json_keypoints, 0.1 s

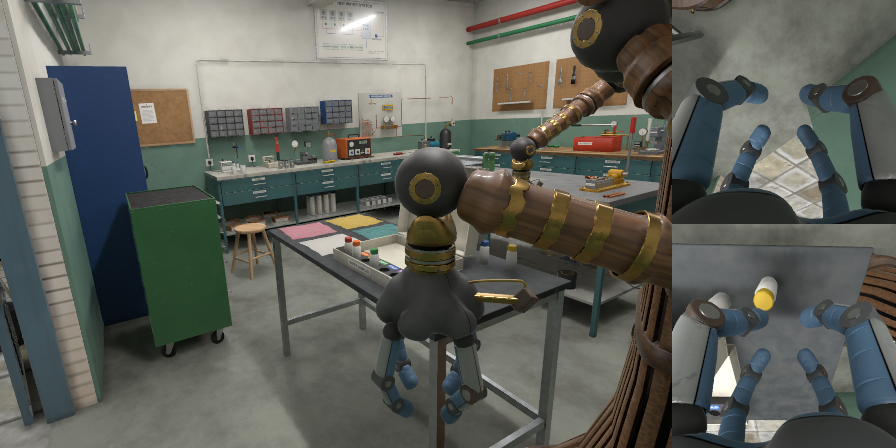R 338 -446 170, 0 0 -100, -35 94 0, 55, tips 0 -37 178, 38 0 179, 0 38 179, -38 0 179. L 231 623 230, 0 0 -100, -90 44 0, 56, tips 0 37 179, 38 0 179, 0 -38 179, -38 0 179. Base. Camera 52 1057 590, 57 -78 -26, -82 -58 -5
{"right": {"points": [338.1, -446.5, 290.2, 351.2, -481.5, 170.1, 325.0, -410.7, 170.4], "thumb": [0.0, -37.4, 178.4], "index": [37.9, -0.1, 179.1], "middle": [0.0, 37.7, 179.0], "ring": [-37.8, -0.1, 179.1]}, "left": {"points": [231.2, 622.7, 349.9, 197.2, 639.5, 229.9, 265.4, 606.5, 229.8], "thumb": [0.0, 37.5, 178.8], "index": [37.8, 0.2, 179.1], "middle": [0.2, -37.9, 178.6], "ring": [-37.7, -0.4, 179.1]}, "base": [0.0, 0.0, 0.000]}

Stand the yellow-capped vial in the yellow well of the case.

{"right": {"points": [348.9, -464.6, 284.8, 362.1, -499.5, 164.7, 336.0, -428.9, 164.8], "thumb": [0.0, -37.5, 178.4], "index": [38.0, -0.1, 179.1], "middle": [0.0, 37.8, 178.9], "ring": [-37.9, -0.1, 179.0]}, "left": {"points": [231.1, 622.7, 349.7, 197.1, 639.5, 229.7, 265.5, 606.4, 229.7], "thumb": [0.0, 38.1, 178.7], "index": [38.6, 0.2, 179.1], "middle": [0.2, -37.2, 178.5], "ring": [-38.4, -0.4, 179.1]}}
